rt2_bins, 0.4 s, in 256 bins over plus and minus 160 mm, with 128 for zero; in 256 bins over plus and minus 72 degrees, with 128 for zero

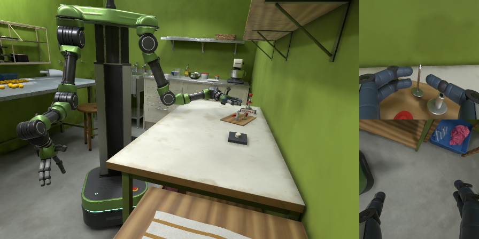R 564 -246 686, 29 20 -94, 95 -21 24, 126, tips 0 -75 146, 12 74 147, -12 74 147. L 321 821 957, 67 73 -17, 74 -68 0, 22, tips 0 20 129, 12 -19 131, -12 -19 131. Base. Camera 1463 39 1236, -91 28 -30, 28 96 7

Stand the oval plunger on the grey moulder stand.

0 128 128 128 128 128 128 0 128 128 128 128 128 128 128 128 128 147 147 121 132 124 128 211 128 128 128 128 128 128 128 128 128 128 128 128
